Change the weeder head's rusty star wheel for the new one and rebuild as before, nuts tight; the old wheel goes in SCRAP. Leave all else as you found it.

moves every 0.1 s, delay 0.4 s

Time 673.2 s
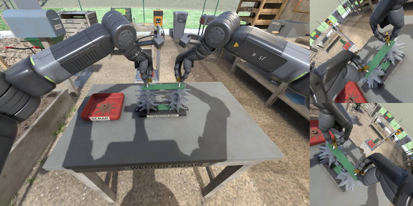C541 R527563365495600498458500591009t515534624i524557625m506558625r490543556l478542551e598536295 L490564363505600498467500406009t515466624i524442626m506443625r490457556l478458551e417540299 E497534

R500505499 L499505499
R500505499 L499505499
R499505499 L499505499
R499505498 L499505499
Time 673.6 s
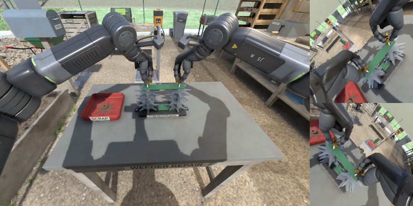C541 R526565365495600498458500591009t515534624i524557625m506558625r490543556l478542551e598537296 L490565363505600498467500406009t515466624i524442626m506443625r490457556l478458551e417540299 E497534

R499503499
R500501499
hold
hold
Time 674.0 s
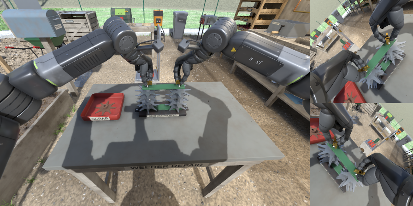C541 R527567365495600498458500591009t515534624i524557625m506558625r490543556l478542551e598538295 L490567363505600498467500406009t516467624i524442625m506443625r490457556l478458551e416542299 E497534

Rt501509498i499495499m500496499 L500500499t502490497i498506498m500503499
Rt500502500i500499500m500499500 Lt500498500i500501500m500501500
Rt500499500i500501500m500501500 Lt500501500i500499500m500499500
R499499499t500499500i500501500m500501500 Lt500501500i500499500m500498500
Rt500498499i500502499m500502499 Lt500502500i500498500m500498500
Rt500498500i500503500m500503500 L499499498t500502500i500497500m500497500
Rt500493500i500509500m500508500r500499502l500499501 Lt500506500i500493500m500492500r500501502l500501501
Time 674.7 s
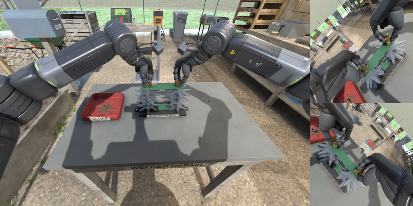C541 R527568365495600498458500591012t515532624i524558626m506559625r490543556l478542551e599539296 L490568364505600498467500406012t515468625i524441626m506443625r490457556l478458551e416542299 E497534

Rt500488500i500514500m500512500r500497503l501497503 Lt500511500i500488500m500487500r500502506l500500503
Rt500484500i500517500m500516500r500498506l500499504 Lt500515500i500484500m500483500r500502506l500501503
Rt500483500i500518500m500517500r500499504l500499503 Lt500516500i500483500m500482500r500503504l501502506
Rt500482500i500518500m500518500l500501504 Lt500517500i499483500m500482500r500500504
Rt500484500i500516500m500516500r500500502 Lt500517500i499483500m500483500l500500503
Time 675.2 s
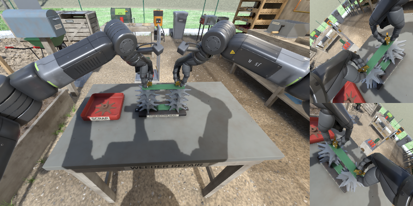C541 R526568365495600497458500591019t515529624i524562626m506563625r490543556l478542551e599539295 L490568363505600498467500406019t515472625i524437626m506438625r490458556l478458551e416542299 E497534

Rt500490500r500500502 Lt500511500r500499503l500500502
Rr500500502l500500501 Lt500505499
Rr500500502
Rr500500502l500499501
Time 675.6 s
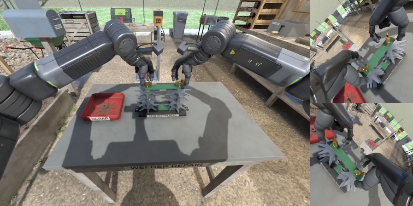C541 R526568365495600498458500591061t515508624i524585626m506584625r490540561l478540556e599539296 L490568363505600498467500406059t515490625i524417626m506416625r490461563l479461557e416542299 E497534

Rr500500502
hold
Rl501500501
R500498500500501501500 L500498501500499499500
R500498502500502502500 L500498502500498498500
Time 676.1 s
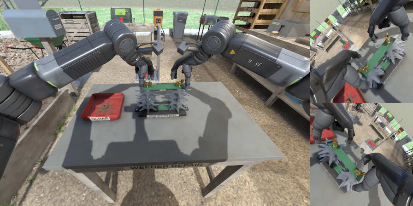C541 R526568365495600498458500591081t514498624i524595626m506594625r490540565l478540558e599539295 L490568363505600498467500406081t515501624i523405626m506405625r490460566l478461559e416542299 E497534

R500498502499503503500 L499498502500497497500
R499498502 L499498502499497497500
R499498502499502502500 L499498502499497497500
R499498502499503502500 L500498501499497498500
R499498502499503503500 L499498501500497498500
